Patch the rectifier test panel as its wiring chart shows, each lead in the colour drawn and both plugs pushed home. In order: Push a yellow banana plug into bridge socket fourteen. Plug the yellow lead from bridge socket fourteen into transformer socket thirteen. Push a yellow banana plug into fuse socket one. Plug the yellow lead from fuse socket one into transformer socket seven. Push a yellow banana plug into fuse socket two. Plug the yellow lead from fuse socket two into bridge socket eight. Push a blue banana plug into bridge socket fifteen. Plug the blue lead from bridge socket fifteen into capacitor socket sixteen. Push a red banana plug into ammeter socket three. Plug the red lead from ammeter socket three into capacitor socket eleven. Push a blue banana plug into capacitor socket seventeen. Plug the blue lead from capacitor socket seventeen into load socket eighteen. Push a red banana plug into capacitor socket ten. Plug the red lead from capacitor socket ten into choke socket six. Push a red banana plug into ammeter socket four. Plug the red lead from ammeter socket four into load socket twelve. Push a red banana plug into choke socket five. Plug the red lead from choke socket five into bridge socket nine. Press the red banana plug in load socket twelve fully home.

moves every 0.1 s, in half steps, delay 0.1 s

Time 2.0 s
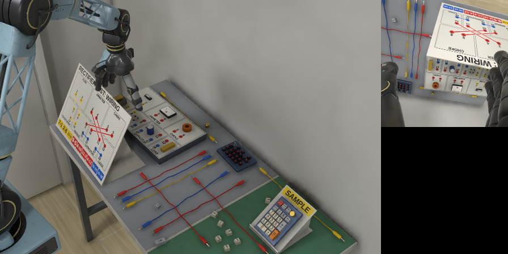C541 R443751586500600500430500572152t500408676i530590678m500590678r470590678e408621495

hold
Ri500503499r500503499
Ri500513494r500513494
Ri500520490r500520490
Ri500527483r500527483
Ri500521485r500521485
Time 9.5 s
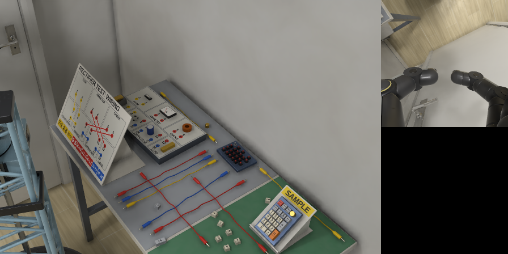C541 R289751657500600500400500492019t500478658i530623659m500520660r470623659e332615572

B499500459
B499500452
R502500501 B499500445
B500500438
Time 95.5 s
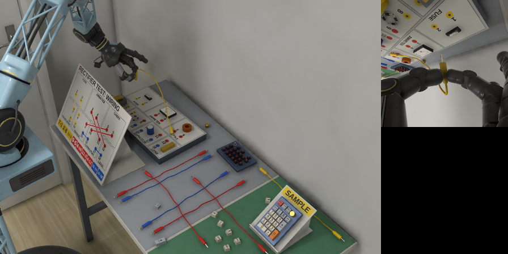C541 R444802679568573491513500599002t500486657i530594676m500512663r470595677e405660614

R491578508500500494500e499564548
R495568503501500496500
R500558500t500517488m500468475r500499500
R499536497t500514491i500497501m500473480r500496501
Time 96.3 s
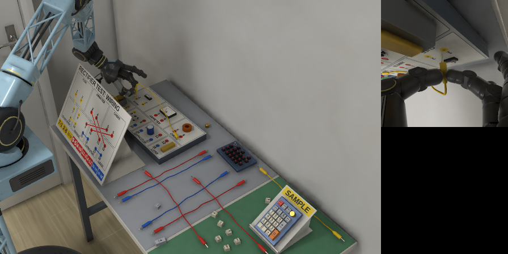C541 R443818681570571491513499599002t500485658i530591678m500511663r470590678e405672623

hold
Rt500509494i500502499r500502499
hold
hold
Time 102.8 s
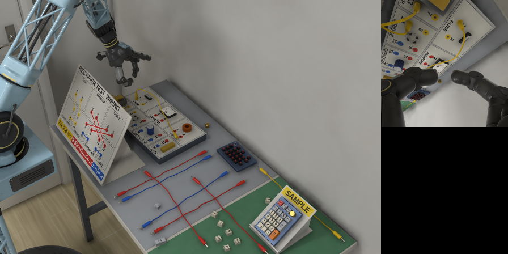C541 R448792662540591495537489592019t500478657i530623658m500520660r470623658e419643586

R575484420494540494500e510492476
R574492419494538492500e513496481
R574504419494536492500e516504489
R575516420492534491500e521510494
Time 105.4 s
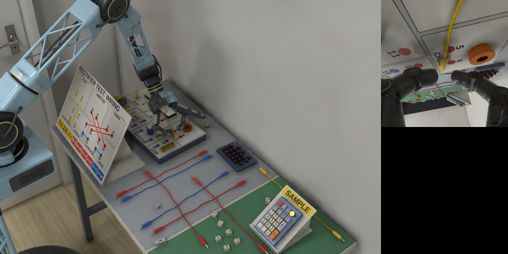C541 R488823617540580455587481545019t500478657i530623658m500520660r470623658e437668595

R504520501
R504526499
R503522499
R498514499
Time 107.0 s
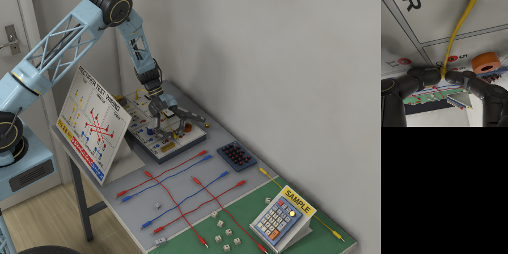C541 R488827617540580455587482545004t500483657i530623658m500511660r470623658e439671596

Rt500519488i500493506m500470478r500493506
R504504501i500494505m500471478r500494505
Rt500520488i500495504m500471478r500495504
R504504501i500495503r500495503
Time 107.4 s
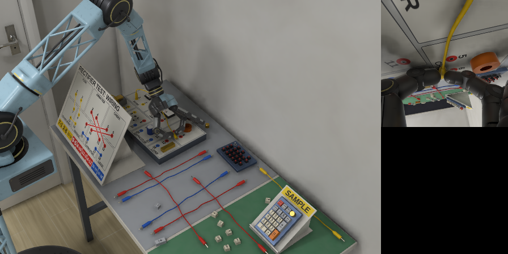C541 R488827617540580455587482545003t500482658i530614666m500509660r470614666e439671596

R502502501t500520487i500496503r500496503
R502496501i500497502r500497502
R502486501i500495503r500495503
R503472499t500519487i500498501m500473481r500498501
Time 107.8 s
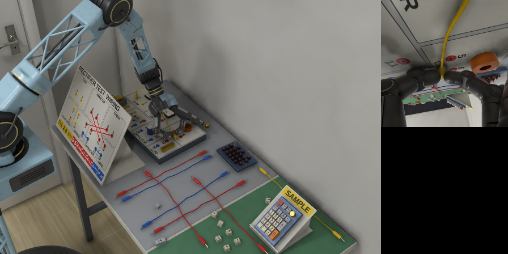C541 R489826618540580455587481545003t500482659i530609670m500509660r470609670e439670596

R501462498t500516489i500496502m500478485r500496502
R500472500t500513492i500493504m500483490r500493504
R500488500t500511493m500486492
hold
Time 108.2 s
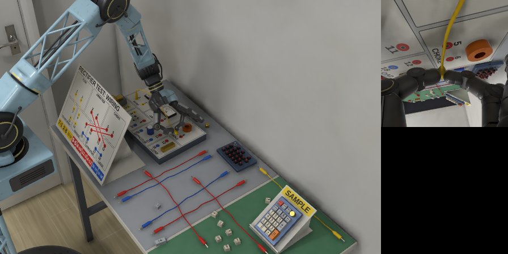C541 R489821618540580455587481545003t500482659i530602674m500509660r470602674e437666594

Ri500499500r500499500
hold
R495488509500496506500
R484466522502488518500i500498501r500498501
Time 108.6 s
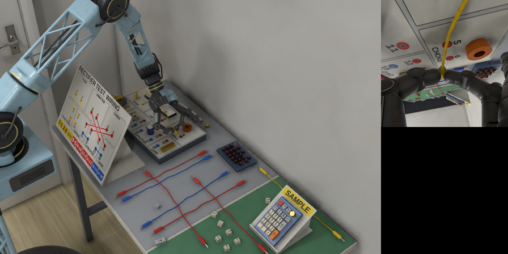C541 R489821617540580455587481545003t500482659i530599675m500509660r470599675e437666594

R477446532505480529500i500497501m500484491r500497501
R475440536506476534500t500513491m500482488e513458435
R474442540506476534500t500515490i500498501m500479485r500498501e517466436
R469444542506476532500t500517489i500498501m500476483r500498501e515472442
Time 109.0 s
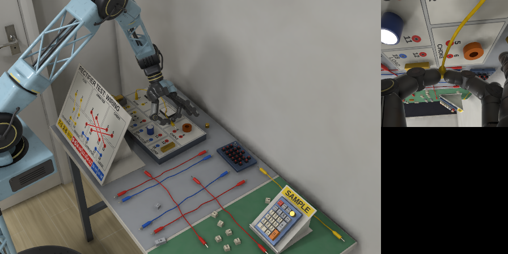C541 R484811624530587462582496557003t500482658i530596676m500509660r470596676e439658583

R464444545508476532500t500519487m500474480
R464446545508474532500t500520486m500471478
R463446547510474533500
R463446549511474531500
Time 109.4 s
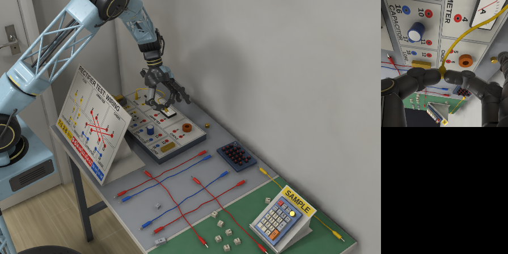C541 R476800633517594471570509571003t500482659i530595676m500509660r470595677e441654573

R460446550511474529500
R460448550511474529500e521504463
R460448550513474530500e525510464
R460448550513474530500e526512467
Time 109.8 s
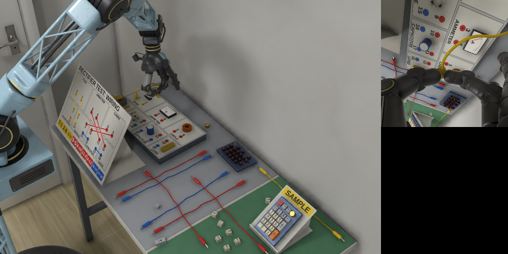C541 R468790644502598480554516583003t500482659i530595677m500509660r470595677e444653566

R458448549514474528500
R458452549516474528500
R460462544516474528500
R462472538515474530500
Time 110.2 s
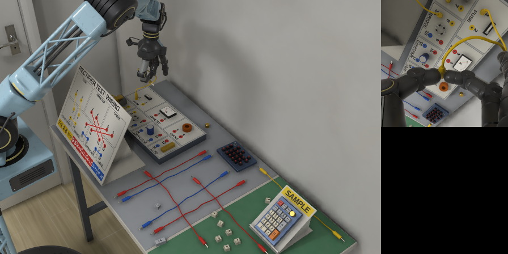C541 R460780654487598489534515593003t500482659i530595677m500509660r470595677e448656562

R460486531513474530500
R460502525513476532500e547558486
R460512518513476532500e551568487
R462520513513478532500
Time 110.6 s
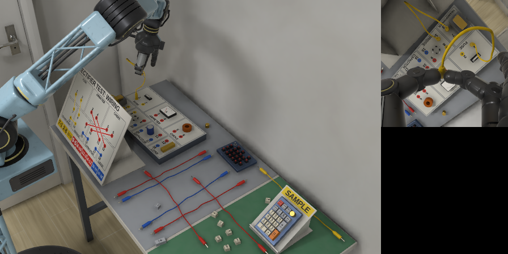C541 R451777660469595494514511598003t500482659i530595677m500509660r470595677e457666560

R460524512513478532500
R460526512514480532500
R462530513514480532500
R465534509514482532500
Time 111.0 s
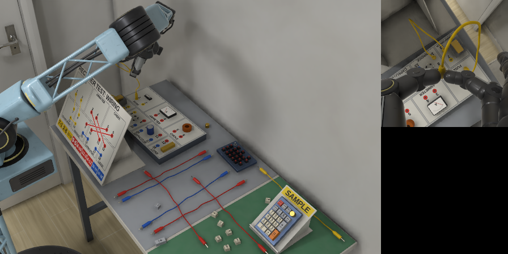C541 R443782662450586496497503600003t500482659i530595677m500509660r470595677e465681559

R465546509514486534500
R472564508512488534500
R479580506508492532500e535622508
R487594506506494532500e530632512
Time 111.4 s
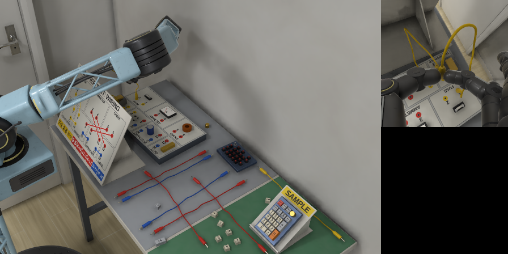C541 R436792664432573497487492599003t500482659i530595677m500509660r470595677e473702560

R491598503504498527500i500499500m500473481r500499500e521624511
R495592503502498520500t500516488i500498500m500478485r500498500
R496576501500500513500t500517490m500476484
R497566501t500513492i500497501m500481488r500497501
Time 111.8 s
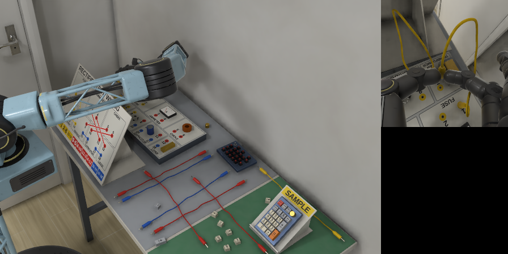C541 R434810665421561496486488598003t500482659i530593677m500509660r470593677e475723563

R501548498t500511494i500499501m500484491r500499501
R500524500t500512493i500501500r500501500
R500504500t500513493m500482489
Rt500512493m500483490
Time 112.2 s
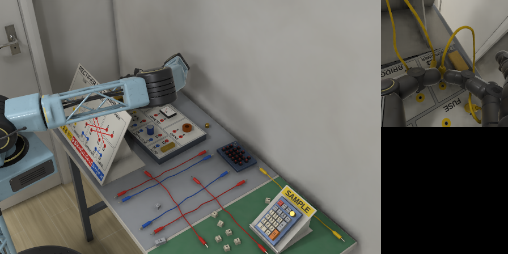C541 R434818665420559497487488598003t500482659i530592677m500509661r470592677e475727564

Ri500501499r500501499
hold
hold
R505502504500500494500
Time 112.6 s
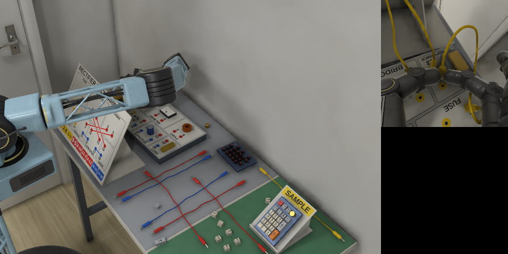C541 R434818665420560497487488598003t500483660i530593676m500509661r470593676e475727564

R511504506500502487500
R510506508501502485500
R507508504499502489500
R503510503500500494500
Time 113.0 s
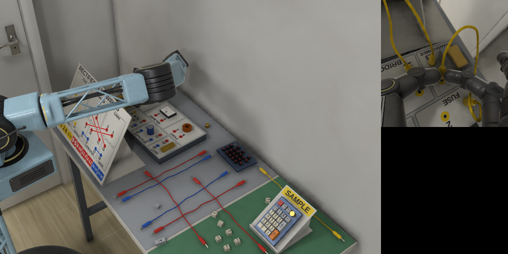C541 R436819666425566498487489599003t500483659i530593676m500509661r470593676e475723565

R501510503
R500508500
R501508498
hold
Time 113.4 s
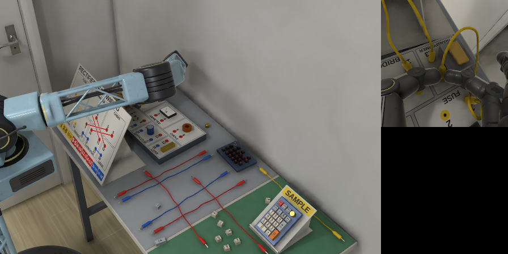C541 R436821666426567498487489599003t500483660i530593676m500509661r470593676e475723565

R500502500
hold
hold
hold
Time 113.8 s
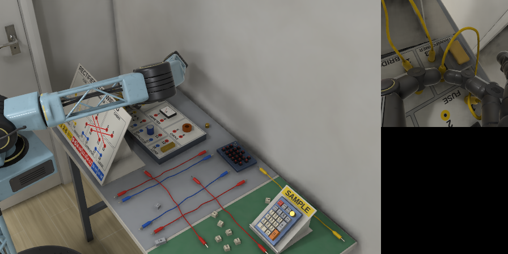C541 R436821666426567498487489599003t500483660i530593676m500509661r470593676e475723565

R503500503501502492500
R506500506504502482500e498466493
R504502506507504473500t500513492i500501500m500481488r500501500e497446491
R501506503509504467500t500515491m500478485
R499510502509506461500t500513492i500500501m500481487r500500501
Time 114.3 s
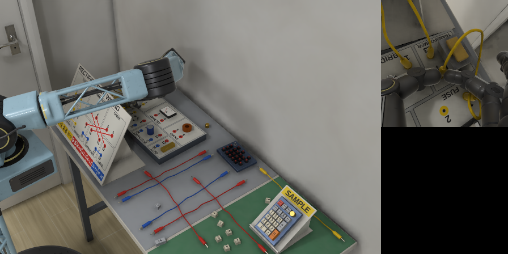C541 R437822667435576501488488598003t500483659i530594676m500509662r470594676e474714564

R497512501509504461500t500515491m500478485
R497512501508504471500t500517490m500475482
R498516499506502483500t500518489m500472480e493474502
R500522500503502492500t500520487i500500499m500470477r500500499
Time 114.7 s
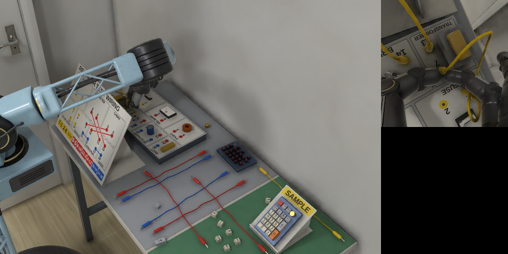C541 R437824667453588507487486598003t500483659i530594677m500509662r470594677e471701565

R498526499t500522486m500468474
hold
Rm500467474
hold
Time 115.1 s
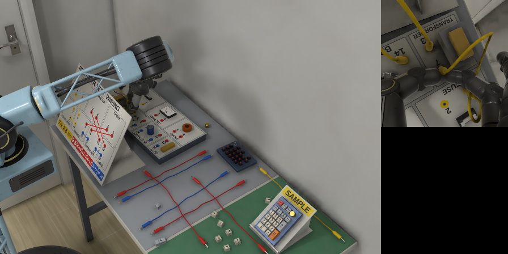C541 R437825667455589508488485598003t500483659i530594676m500510662r470594676e471701565

hold
R497516501t500519488i500503499m500470477r500503499
R497514501t500514493i500515493m500481487r500515493
R497512501t500503498i500519490m500499496r500519490
R497510501t500503499i500521487m500502498r500521487
R497506501t500500499i500516489m500505498r500516489
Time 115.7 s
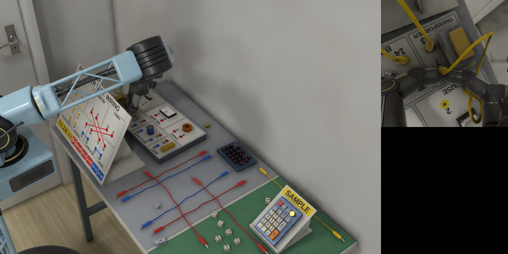C541 R437826667456589508487485598004t500483658i530613666m500511660r470613666e471701565

R500498500t500501500i500511491r500511491
R513488498t500498499m500508500
R528476491t500494500i500504496m500507501r500504496
R539460477t500494500
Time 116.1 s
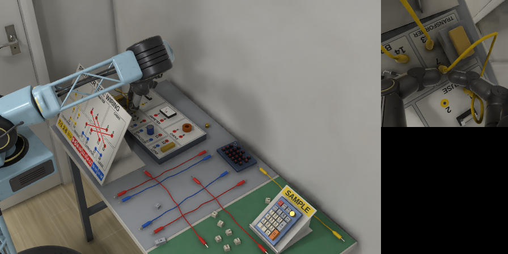C541 R440824666456589508487485598013t500481658i530622660m500518660r470622660e471700563

R538450468t500496500i500504496r500504496
R537438458
R532436454i500503497r500503497e501462446
R522454467e501474458
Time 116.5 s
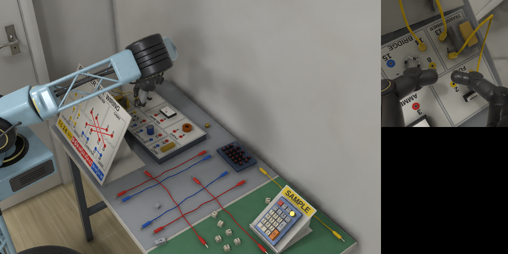C541 R447812659456589508488485598019t500478658i530621660m500520660r470621660e471692553

R507482485
hold
Ri500503497r500503497
hold
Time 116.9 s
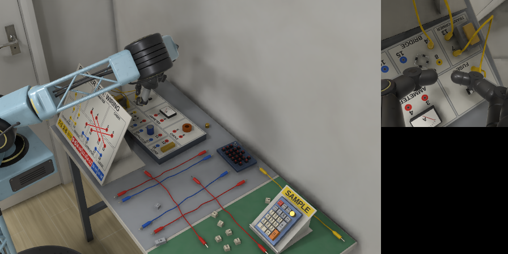C541 R448810657455589508488485598019t500477658i530620661m500520660r470620661e472691551

hold
Ri500503497r500503497
hold
Ri500503497r500503497
Ri500503497r500503497
R497502501i500503497r500503497
hold
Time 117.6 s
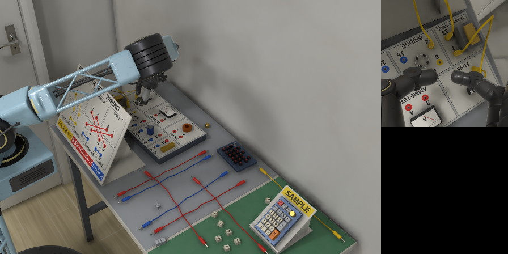C541 R448810657455589508488485598019t500477658i530617664m500520660r470617664e472691551

Ri500505496r500505496
R513486485503498499500t500497500m500504500
R537462458506494494500t500493500i500506495m500507500r500506495
R564450435511492491500t500490501i500505496m500510500r500505496
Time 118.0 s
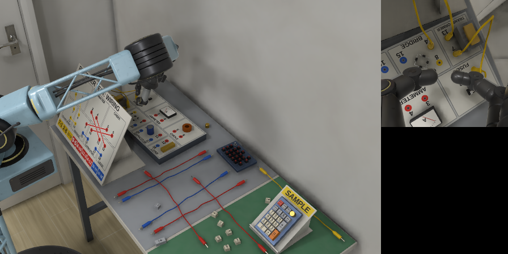C541 R449808656456589508486484598023t500476658i530619662m500522660r470620662e471689547

R579456429515490488500t500488502i500505496m500511500r500505496e501470408
R586470432515488488500t500488505m500511505e503484408
R592478432513488485500t500488510m500511510e501490410
R593480430513488485500t500490513i500502498m500511514r500502498
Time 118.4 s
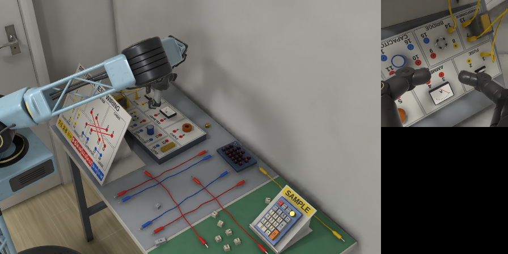C541 R465800642463592514478476595049t500463661i530623659m500536663r470623658e472684529

R593482430515488486500t500491512m500509512
R596482429515488486500t500495508
R596482429514488484500e493502420
R595480431514490484500m500500501e493506422
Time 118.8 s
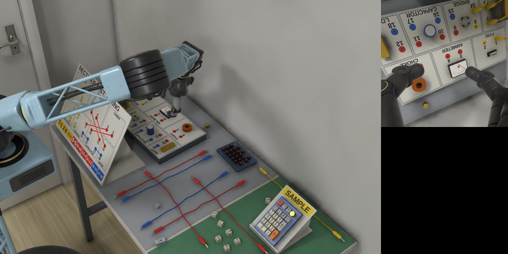C541 R484797628470593521467469589072t500452675i530623659m500547677r470623659e471684512

R595482431514490484500e493510426
R595486431512488483500t500500499e492512430
R593494432512488483500e494522435
R592504434512488483500t500499500e496530437
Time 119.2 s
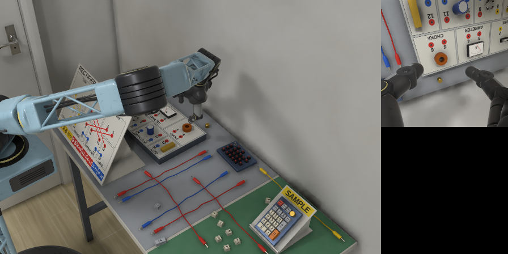C541 R504793614479594528456465583072t500452676i530623659m500547678r470623659e470687497

R594514434512488483500e498538442
R596524435512488483500e501546448
R595530437513490481500e500548449
R593532436513490481500e499552451
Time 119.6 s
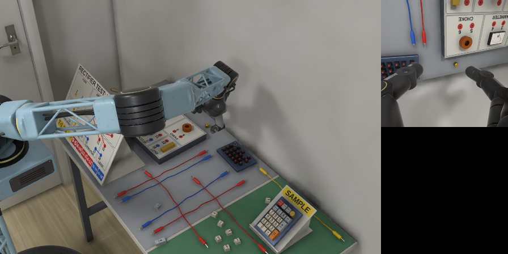C541 R523797601486593535445463575073t500451676i530623659m500547678r470623659e470696486

R594530434511488480500e500556456
R594532434511488480500e501560460
R595532437511490480500e499560464
R593534436511490480500e500564468
